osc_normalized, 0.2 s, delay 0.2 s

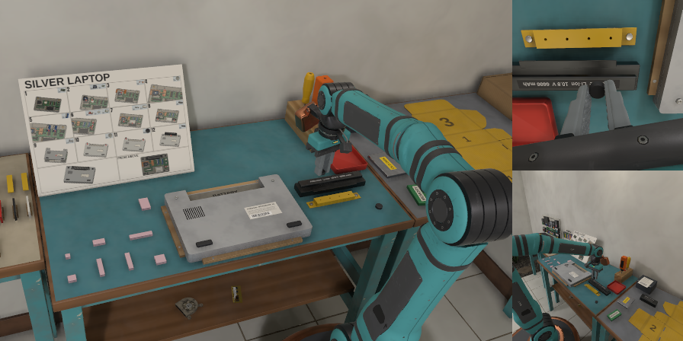R 466 -110 80, 0 -1 -100, -7 100 -1, 18. Camera -431 733 994, 65 -45 -62, -50 -86 11

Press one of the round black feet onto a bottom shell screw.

[0.140, 0.240, -0.060, -0.003, -0.003, 0.023, 0.88]
